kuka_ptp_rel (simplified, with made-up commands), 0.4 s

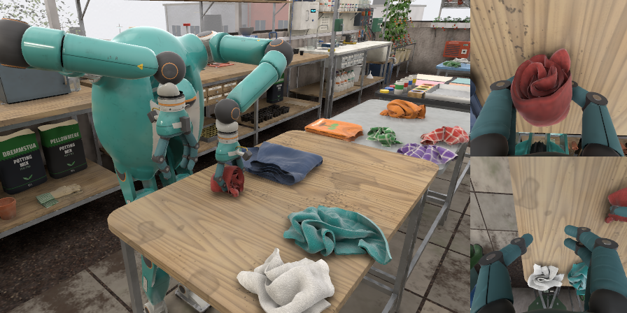R joints 98 70 -87 110 100 -78 -41, 434 -223 974, 0 0 -100, -17 99 0, 49, tips 0 -34 145, 12 33 147, -12 33 146. L joints 96 29 -98 98 -93 65 3, 385 -5 827, 0 1 -100, 6 -100 -1, 22, tips 0 20 145, 12 -19 147, -12 -20 147. Torso joints 483. Base. Camera 1054 -641 1317, -65 65 -39, 71 71 -1

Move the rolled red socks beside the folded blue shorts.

R: GRIP(49.8)
L: PTP_REL {A1 1.93, A2 2.38, A3 1.51, A4 2.39, A5 1.99, A6 1.66, A7 -0.06}
L: GRIP(20.7)
